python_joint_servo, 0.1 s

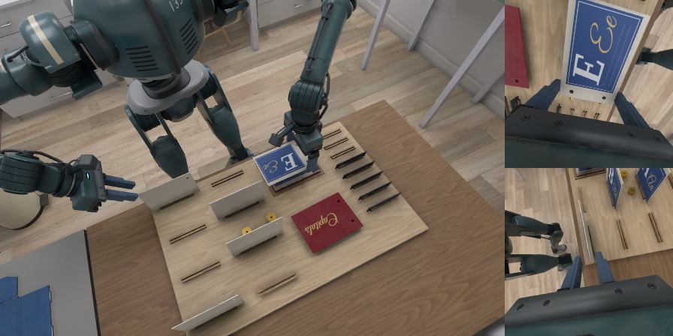R joints 77 94 -82 132 -69 59 -50, 328 -258 133, 15 55 -82, 98 -18 6, 26. L joints 110 33 -125 100 103 -64 138, 468 160 71, 1 0 -100, -98 19 -1, 99. Torso joints 387. Base. Camera 750 -141 700, -45 23 -86, 58 81 -8
right.servo_j([1.351, 1.642, -1.434, 2.298, -1.202, 1.031, -0.874])
right.gripper.move(0.026)
left.servo_j([1.922, 0.569, -2.184, 1.742, 1.806, -1.119, 2.405])
left.gripper.move(0.099)
torso.move(0.387)
base.move(0.000, 0.000, 0.000)

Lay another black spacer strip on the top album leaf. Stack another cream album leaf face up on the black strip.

right.servo_j([1.352, 1.641, -1.433, 2.299, -1.202, 1.033, -0.870])
left.servo_j([1.922, 0.579, -2.185, 1.740, 1.806, -1.121, 2.394])
left.gripper.move(0.094)
